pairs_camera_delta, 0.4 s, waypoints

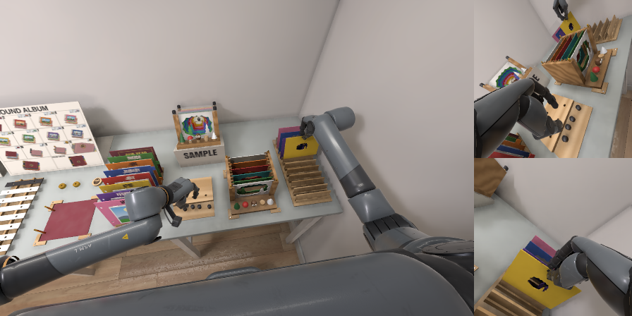R 290 -94 812, 0 57 82, -15 -82 56, 0, tips 16 42 123, 24 54 125, 6 54 124, -13 41 62. L -170 150 674, 1 57 82, -45 73 -51, 12, tips 17 -26 123, 25 -67 124, 6 -43 74, -13 -40 66. Base. Head -8 55. Camera 776, 0 -57 -82

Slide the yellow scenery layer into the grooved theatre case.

R: position x=-18 y=-34 z=-75 rotation rx=+7.1 ry=-1.5 rz=+0.3 thumb thumb_x=+7 thumb_y=+35 thumb_z=-20 index index_x=-2 index_y=-22 index_z=-11 middle middle_x=+0 middle_y=-17 middle_z=-11 ring ring_x=+0 ring_y=+0 ring_z=-3 | L: position x=+0 y=+0 z=+0 thumb thumb_x=-1 thumb_y=-1 thumb_z=+0 index index_x=+0 index_y=-1 index_z=+1 middle middle_x=+0 middle_y=+0 middle_z=+0 ring ring_x=+0 ring_y=+0 ring_z=-1 | base forward=+0 left=+0 turn_left=+0.0 | head pan=+0.6 tilt=-0.4
